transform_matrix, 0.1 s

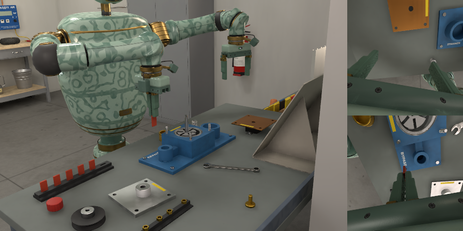R 460 -74 161, 0 0 -100, 98 18 0, 4. L 420 362 212, 0 0 -100, -17 -99 0, 103. Base. Camera 1332 -673 491, -75 58 -31, 62 78 -4
right matrix: -0.184 0.983 -0.005 0.460 0.983 0.184 -0.003 -0.074 -0.002 -0.005 -1.000 0.161; gripper: 0.004
left matrix: 0.986 -0.167 -0.002 0.420 -0.167 -0.986 0.004 0.362 -0.002 -0.004 -1.000 0.212; gripper: 0.103
base: 0.000 0.000 0.000

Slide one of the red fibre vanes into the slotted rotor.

right matrix: -0.185 0.983 0.003 0.474 0.983 0.185 0.001 -0.025 0.001 0.003 -1.000 0.178; gripper: 0.000
left matrix: 0.986 -0.167 -0.002 0.420 -0.167 -0.986 0.003 0.362 -0.002 -0.003 -1.000 0.212
